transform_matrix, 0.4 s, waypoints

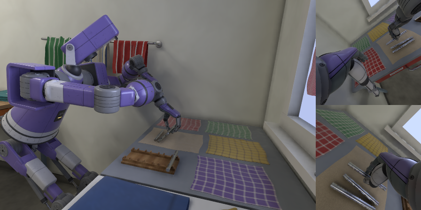R 602 117 827, 0 0 -100, 100 5 0, 7, tips 16 34 123, 21 56 125, 4 56 125, -12 55 121. L 416 328 953, 0 0 -100, -100 0 0, 96, tips 15 12 123, 21 -106 124, 4 -106 125, -13 -107 122. Base. Camera 778 -838 1157, -25 94 -21, 96 27 6
right matrix: -0.046 0.999 -0.001 0.602 0.999 0.046 0.001 0.117 0.001 -0.001 -1.000 0.827; gripper: 0.007; thumb: 0.016 0.034 0.123; index: 0.021 0.056 0.125; middle: 0.004 0.056 0.125; ring: -0.012 0.055 0.121
left matrix: 0.000 -1.000 0.000 0.416 -1.000 0.000 0.000 0.328 0.000 0.000 -1.000 0.953; gripper: 0.096; thumb: 0.015 0.012 0.123; index: 0.021 -0.106 0.124; middle: 0.004 -0.106 0.125; ring: -0.013 -0.107 0.122
base: 0.000 0.000 0.000

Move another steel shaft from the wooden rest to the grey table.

right matrix: -0.047 0.999 0.000 0.602 0.999 0.047 0.003 0.117 0.003 0.000 -1.000 0.821; gripper: 0.000; thumb: 0.015 0.053 0.116; index: 0.020 0.042 0.119; middle: 0.004 0.050 0.122; ring: -0.012 0.054 0.121
left matrix: 0.000 -1.000 0.000 0.415 -1.000 0.000 0.000 0.328 0.000 0.000 -1.000 0.953
